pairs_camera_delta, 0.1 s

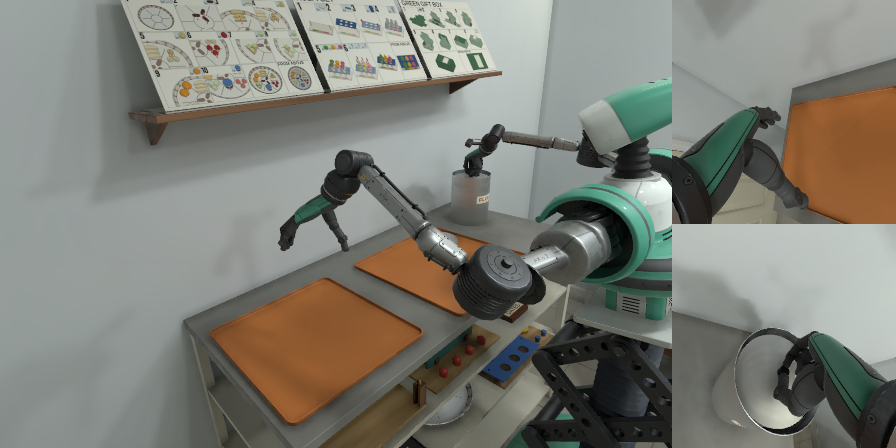R 571 -199 1643, 5 91 41, -28 -38 88, 3, tips 18 35 104, 18 60 108, 7 45 62, -10 43 56, -22 42 51. L -44 50 884, 7 92 38, 95 6 -31, 96, tips 15 21 118, 21 -114 119, 4 -115 120, -12 -115 117, -28 -112 97. Base. Camera 664, -7 -93 -37

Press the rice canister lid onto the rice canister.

R: position x=+1 y=+5 z=+4 rotation rx=-0.7 ry=+0.2 rz=-0.6 grip=-3 thumb thumb_x=+2 thumb_y=+16 thumb_z=-8 index index_x=+4 index_y=-20 index_z=-12 middle middle_x=+0 middle_y=+0 middle_z=+0 ring ring_x=+0 ring_y=+0 ring_z=+0 little little_x=+0 little_y=+0 little_z=+0 | L: position x=-1 y=-1 z=+2 rotation rx=-0.1 ry=+0.0 rz=+0.0 grip=-1 thumb thumb_x=+0 thumb_y=+0 thumb_z=+0 index index_x=+0 index_y=+0 index_z=+0 middle middle_x=+0 middle_y=+0 middle_z=+1 ring ring_x=+0 ring_y=+0 ring_z=+0 little little_x=+0 little_y=-1 little_z=+0 | base forward=+0 left=+0 turn_left=+0.0
